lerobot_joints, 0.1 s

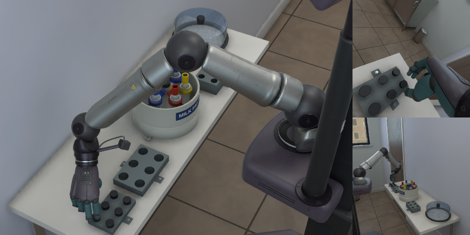R joints -34 61 7 70 -141 -55 66, 432 435 62, 0 0 -100, -59 80 0, 30, tips 15 24 124, 24 69 126, 7 69 125, -10 40 66, -21 39 60. Torso joints 717. Base. Camera -320 1060 1365, 43 -56 -71, -80 -60 0
{"j1.pos": -33.9, "j2.pos": 61.5, "j3.pos": 6.8, "j4.pos": 70.0, "j5.pos": -140.7, "j6.pos": -55.1, "j7.pos": 65.7, "grip.pos": 31, "thumb_x.pos": 14.6, "thumb_y.pos": 24.2, "thumb_z.pos": 124.3, "index_x.pos": 24.0, "index_y.pos": 69.4, "index_z.pos": 125.7, "middle_x.pos": 6.7, "middle_y.pos": 69.4, "middle_z.pos": 125.3, "ring_x.pos": -9.8, "ring_y.pos": 40.0, "ring_z.pos": 66.3, "little_x.pos": -21.5, "little_y.pos": 39.0, "little_z.pos": 59.7, "t1.pos": 716.9, "forward.pos": 0.0, "left.pos": 0.0, "turn_left.pos": 0.0}

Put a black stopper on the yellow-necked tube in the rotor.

{"j1.pos": -34.1, "j2.pos": 61.6, "j3.pos": 6.6, "j4.pos": 69.7, "j5.pos": -140.8, "j6.pos": -55.5, "j7.pos": 65.8, "grip.pos": 31, "thumb_x.pos": 14.5, "thumb_y.pos": 24.3, "thumb_z.pos": 124.3, "index_x.pos": 23.9, "index_y.pos": 69.4, "index_z.pos": 125.7, "middle_x.pos": 6.7, "middle_y.pos": 69.3, "middle_z.pos": 125.3, "ring_x.pos": -9.9, "ring_y.pos": 40.0, "ring_z.pos": 66.4, "little_x.pos": -20.7, "little_y.pos": 39.1, "little_z.pos": 59.2, "t1.pos": 716.9, "forward.pos": 0.0, "left.pos": 0.2, "turn_left.pos": 0.0}
